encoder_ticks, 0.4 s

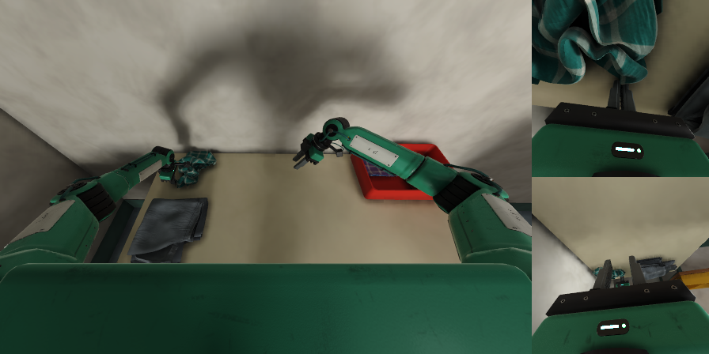R joints 57 40 -68 91 -92 67 132, 612 -128 238, 0 52 -85, -100 -1 0, 32. L joints 52 36 -73 42 61 -65 -78, 668 498 15, 0 20 -98, -100 -1 0, 3. Torso joints 836. Base. Head 0 54. Camera 128 0 816, 58 0 -82, 0 -100 0
2697,2503,1269,3087,1003,2814,3545,32,2638,2456,1217,2527,2746,1310,1156,3,836,0,0,2048,2048,2668

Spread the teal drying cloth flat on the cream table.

2697,2503,1269,3086,1003,2814,3545,32,2639,2455,1217,2525,2747,1308,1154,2,836,0,0,2048,2047,2668
